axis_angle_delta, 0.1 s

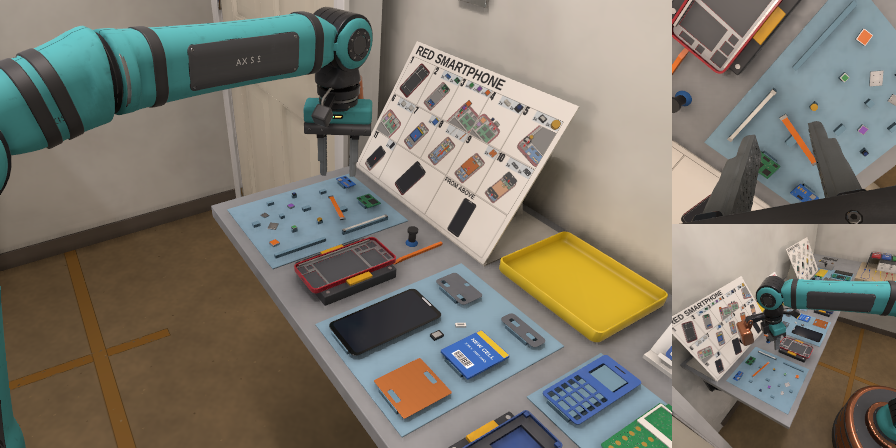R 743 48 136, -1 0 -100, -71 70 0, 40. Camera 195 -589 594, 53 63 -57, 76 -65 0

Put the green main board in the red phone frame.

position: 4.8 2.2 -4.1; rotation: 0.03 -0.02 1.00 13.5
